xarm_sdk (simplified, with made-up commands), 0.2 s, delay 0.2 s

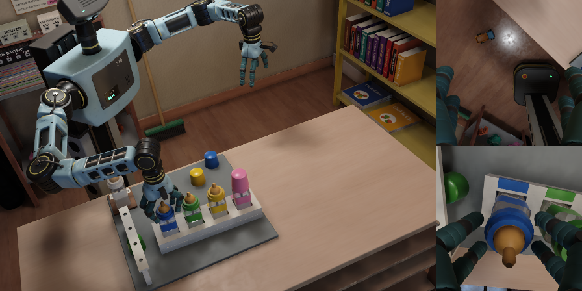R 509 -344 145, 1 0 -100, 52 86 1, 52, tips 19 -34 131, 19 34 131, -19 34 131, -19 -34 131. L 539 267 254, 0 0 -100, 0 -100 0, 112, tips 19 66 131, 19 -66 131, -19 -66 131, -19 66 131. Base. Camera 1146 -994 1107, -41 64 -64, 88 45 -11
right.set_servo_cartesian([509.4, -344.1, 144.8, 179.7, 0.2, 149.0])
right.set_gripper_position(393)
right.move_thumb(19.0, -33.9, 130.6)
right.move_index(18.6, 34.0, 130.9)
right.move_middle(-18.6, 33.5, 130.9)
right.move_ring(-18.6, -33.8, 131.1)
left.set_servo_cartesian([538.8, 267.1, 254.1, -180.0, 0.1, 0.0])
left.set_gripper_position(850)
left.move_thumb(18.6, 66.1, 131.0)
left.move_index(18.6, -66.1, 131.0)
left.move_middle(-18.6, -66.1, 131.0)
left.move_ring(-18.6, 66.1, 131.0)
base.move(0.0, 0.0, 0.0)

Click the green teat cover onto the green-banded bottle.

right.set_servo_cartesian([483.8, -371.1, 207.4, 179.1, 11.8, 170.2])
right.set_gripper_position(439)
right.move_thumb(19.1, -36.9, 130.6)
right.move_index(18.6, 37.0, 130.9)
right.move_middle(-18.6, 36.5, 130.9)
right.move_ring(-18.6, -36.8, 131.1)
left.set_servo_cartesian([538.9, 267.2, 254.0, -180.0, 0.2, 0.0])
